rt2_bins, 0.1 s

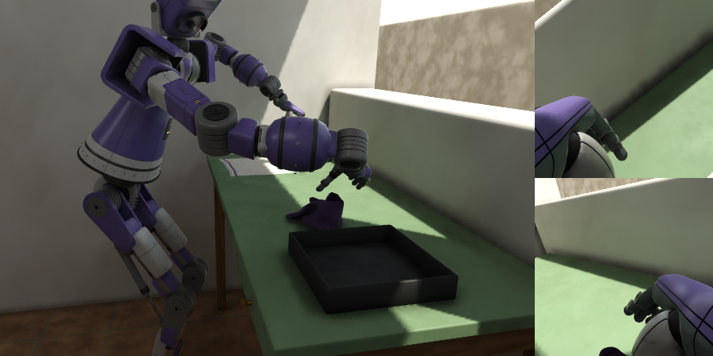R 560 -237 930, -40 55 -73, 77 64 5, 96, tips 15 -12 123, 21 105 125, 4 106 125, -12 106 122. L 440 464 941, 3 1 -100, -98 -21 -3, 23, tips 15 -20 124, 15 -73 125, 6 -43 74, -10 -41 66. Base. Camera 460 -1277 1230, -8 96 -27, 100 8 1

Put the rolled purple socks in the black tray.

0 127 132 115 130 130 128 0 128 128 128 128 128 128 128 128 128 128 128 128 128 128 128 128 128 128 193 128 128 128 128 128 128 128 128 128 128 128 128 128 128 128
